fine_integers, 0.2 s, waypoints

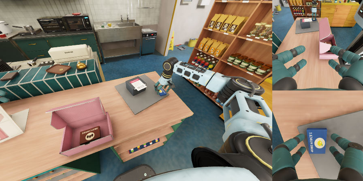R 523 -375 902, 5 0 -100, -1 100 0, 61, tips 19 -38 131, 19 39 131, -19 39 131, -19 -39 131. L 463 347 1130, 1 -88 -47, -100 -1 0, 52, tips 19 34 117, 19 -34 117, -19 -34 117, -19 34 117. Base. Head -20 45. Camera 130 -27 1387, 66 -24 -71, -34 -94 0
52264,-37471,90246,-94,30923,-18,6077,1872,-3797,13082,1857,3900,13088,-1857,3889,13108,-1857,-3927,13107,46264,34681,112978,15693,-15544,9422,5202,1858,3423,11735,1857,-3399,11714,-1857,-3410,11716,-1857,3409,11713,0,0,0,-3433,7857

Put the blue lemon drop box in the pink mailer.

52263,-37525,88948,-28,30859,-27,4686,1872,-3046,13085,1857,3157,13090,-1857,3146,13110,-1857,-3184,13108,46257,34740,112960,15704,-15564,9421,5194,1859,3419,11741,1857,-3417,11781,-1857,-3413,11766,-1857,3407,11759,-16,17,1,-3318,7836
